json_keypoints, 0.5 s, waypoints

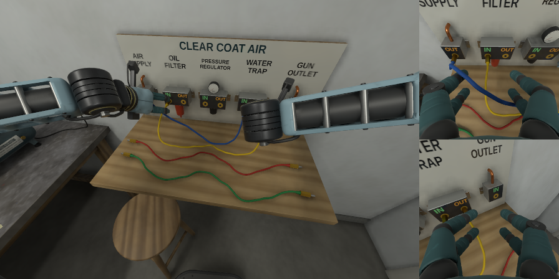R 525 -170 184, 76 -45 -47, -54 -84 -5, 37, tips 19 -27 131, 19 26 131, -19 27 131, -19 -27 131. L 556 216 188, 80 -7 -60, -9 -100 0, 69, tips 18 42 131, 19 -43 131, -19 -43 131, -19 43 131. Base. Head 4 45. Camera 135 7 460, 70 5 -71, 7 -100 0
{"right": {"points": [434.7, -115.5, 241.1, 540.7, -145.8, 185.9, 510.2, -193.7, 183.0], "thumb": [18.6, -26.5, 130.8], "index": [18.6, 26.5, 131.3], "middle": [-18.6, 26.6, 131.0], "ring": [-18.6, -26.8, 130.9]}, "left": {"points": [460.3, 224.4, 259.9, 552.1, 171.8, 187.8, 560.0, 260.3, 188.1], "thumb": [18.2, 42.3, 130.9], "index": [18.6, -42.8, 131.3], "middle": [-18.6, -43.5, 131.0], "ring": [-18.6, 43.0, 130.9]}, "base": [0.0, 0.0, 0.000], "head": [0.069, 0.784]}

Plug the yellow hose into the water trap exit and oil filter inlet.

{"right": {"points": [446.2, -130.6, 241.0, 525.6, -195.8, 172.8, 478.4, -227.5, 171.9], "index": [18.6, 26.6, 131.5], "ring": [-18.6, -27.6, 130.9]}, "left": {"points": [464.7, 249.6, 264.9, 548.2, 200.0, 181.6, 553.3, 288.7, 181.3], "thumb": [18.2, 42.5, 130.9], "index": [18.6, -42.8, 130.3], "middle": [-18.6, -43.8, 131.2], "ring": [-18.6, 42.5, 130.8]}, "base": [-0.1, -0.1, 0.000]}
